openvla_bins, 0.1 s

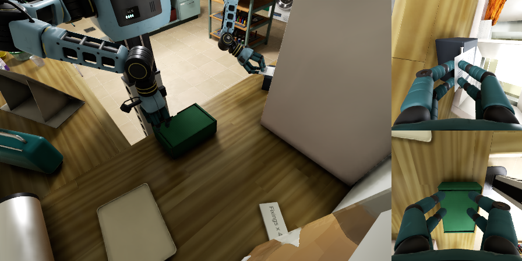R -130 -29 679, 7 64 76, -61 -58 54, 40, tips 19 -28 131, 19 28 131, -19 28 131, -19 -28 131. L 327 -309 997, 82 56 11, 40 -42 -81, 2, tips 19 10 131, 19 -9 130, -19 -8 131, -19 9 131. Base. Camera 656, -6 -65 -76

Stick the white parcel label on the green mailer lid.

128 128 128 128 128 128 90 128 128 128 128 128 128 128 128 128 128 128 128 128 128 128 128 128 128 0 128 125 128 128 130 128 128 130 128 128 128 128 128 128 128
